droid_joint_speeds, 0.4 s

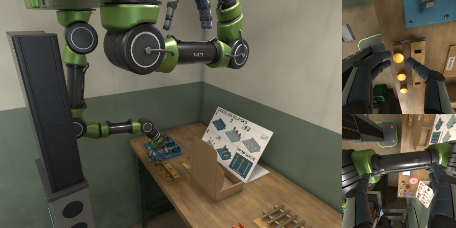R joints 0 78 130 0 112 0, 261 -219 1630, 0 0 -100, 100 0 0, 126, tips 0 -75 146, 12 74 147, -12 74 147. L joints -10 -19 103 10 -46 163, 387 154 908, -3 1 -100, 92 -38 -3, 33, tips 0 25 146, 12 -25 147, -12 -24 147. Torso joints 835. Base. Camera -189 -737 1642, 55 74 -39, 80 -60 0

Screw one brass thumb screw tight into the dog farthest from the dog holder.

[0.00, 0.00, 0.00, 0.00, 0.00, 0.00, 0.00, 0.000, 0.000, 0.000, 0.000, 0.000, 0.000, 0.000, 0.000, 0.000, 0.00, 0.01, -0.06, 0.01, 0.05, -0.01, 0.74, 0.000, 0.000, 0.000, 0.000, 0.000, 0.000, 0.000, 0.000, 0.000, 0.000, 0.000, 0.000, 0.000]
